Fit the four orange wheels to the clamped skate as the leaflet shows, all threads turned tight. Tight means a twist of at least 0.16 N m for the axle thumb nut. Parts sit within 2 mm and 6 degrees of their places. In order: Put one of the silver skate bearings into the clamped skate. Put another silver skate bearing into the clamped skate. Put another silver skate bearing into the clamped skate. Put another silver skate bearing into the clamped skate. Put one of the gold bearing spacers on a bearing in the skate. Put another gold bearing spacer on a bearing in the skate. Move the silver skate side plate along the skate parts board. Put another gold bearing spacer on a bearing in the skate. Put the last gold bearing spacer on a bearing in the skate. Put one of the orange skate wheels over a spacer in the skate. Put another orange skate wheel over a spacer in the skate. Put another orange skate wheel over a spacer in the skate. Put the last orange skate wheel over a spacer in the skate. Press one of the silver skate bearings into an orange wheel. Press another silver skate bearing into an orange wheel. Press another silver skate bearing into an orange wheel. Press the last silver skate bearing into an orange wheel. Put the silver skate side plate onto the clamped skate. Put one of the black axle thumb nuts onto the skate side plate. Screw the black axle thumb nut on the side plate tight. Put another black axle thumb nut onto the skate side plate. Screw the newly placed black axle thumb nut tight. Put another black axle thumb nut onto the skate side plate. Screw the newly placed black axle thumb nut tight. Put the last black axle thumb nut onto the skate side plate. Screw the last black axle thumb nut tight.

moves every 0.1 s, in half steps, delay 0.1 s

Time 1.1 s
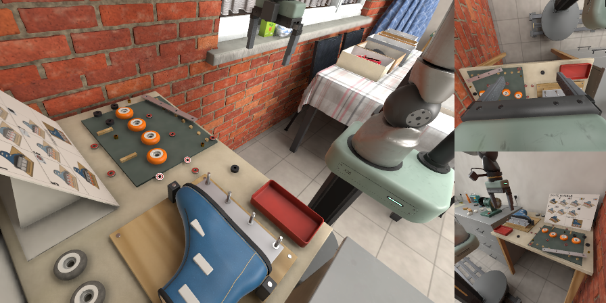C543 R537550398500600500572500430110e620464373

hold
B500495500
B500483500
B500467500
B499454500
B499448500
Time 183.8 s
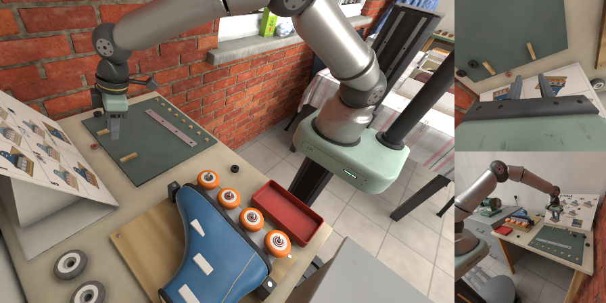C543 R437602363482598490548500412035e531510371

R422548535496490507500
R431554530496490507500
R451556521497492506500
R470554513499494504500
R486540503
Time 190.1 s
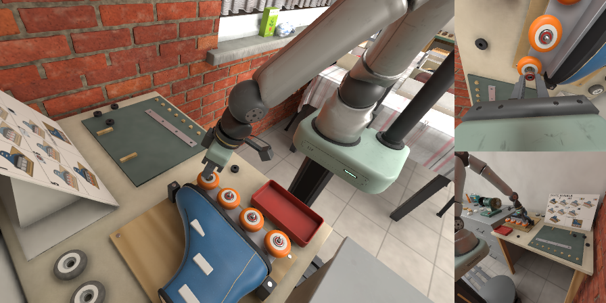C543 R504605339474596508470500405021e581483342

R500494500500496500500
hold
hold
R500500500
hold
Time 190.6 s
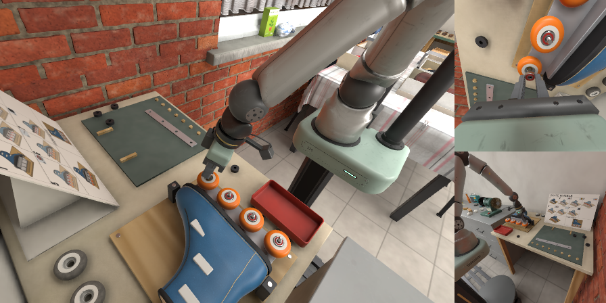C543 R504605339474596507473500404021e581483343

hold
hold
R500500500500500500510
R500500500500500500508
hold
hold
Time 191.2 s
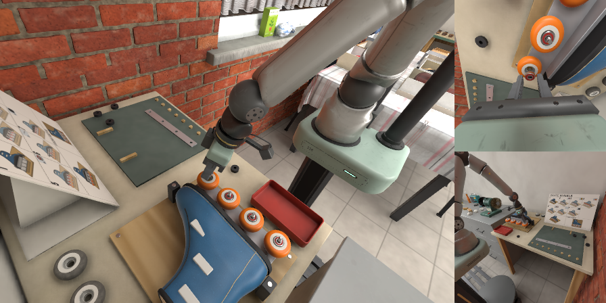C543 R504605339474596507473500404029e581483343

R503498500499500496500
R504492499496500482500
R503488500491500469500
R504492499490500465500
R506496497491500469500
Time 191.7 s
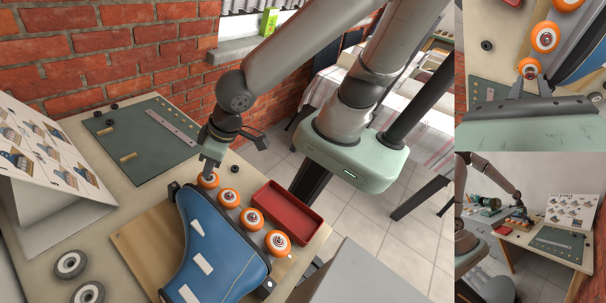C543 R505603339490599503473500404029e577482347

hold
hold
hold
R500500500500500500484
hold
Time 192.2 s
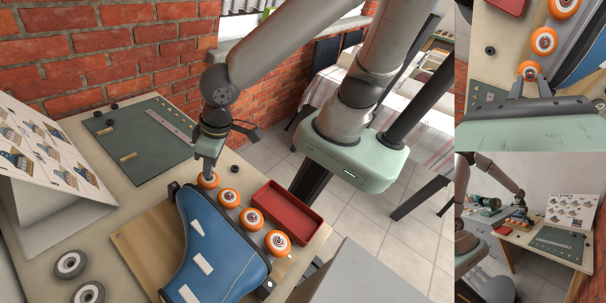C543 R506603338500600500473500404024e572483349

hold
hold
R500504500
R500514500
R499524501
R499530501
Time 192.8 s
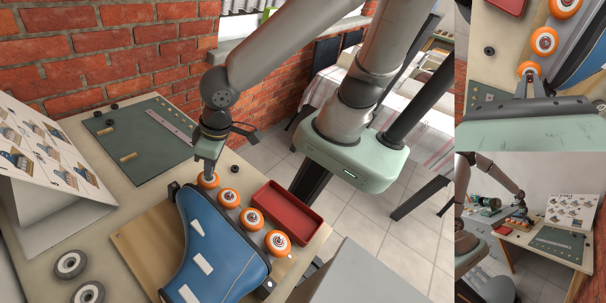C543 R506605338500600500473500404013e571484348

R499542501
R501548501
R501542501
R501532501
hold
